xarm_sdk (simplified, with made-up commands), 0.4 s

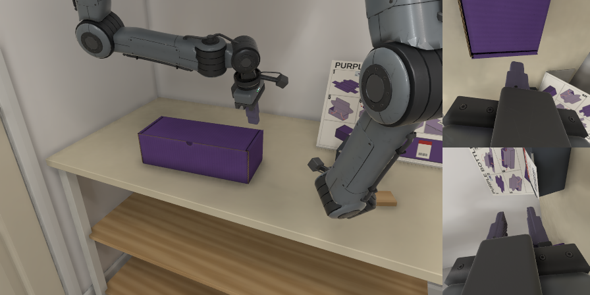R 314 -265 129, 98 20 -5, -7 10 -99, 36. L 307 4 179, 34 2 -94, 94 3 34, 0. Base. Camera -507 -353 567, 77 44 -47, 48 -88 -3
right.set_servo_cartesian([314.4, -265.4, 128.6, -92.6, 6.5, -78.7])
right.set_gripper_position(326)
left.set_servo_cartesian([307.5, 3.6, 179.3, 160.3, -0.5, 91.8])
left.set_gripper_position(0)
base.move(0.0, 0.0, 0.0)

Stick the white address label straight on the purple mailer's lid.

right.set_servo_cartesian([345.3, -270.6, 109.1, -97.8, 3.0, -76.5])
left.set_servo_cartesian([307.5, 4.0, 179.3, 160.4, -0.4, 91.8])
base.move(0.0, 0.1, 0.0)
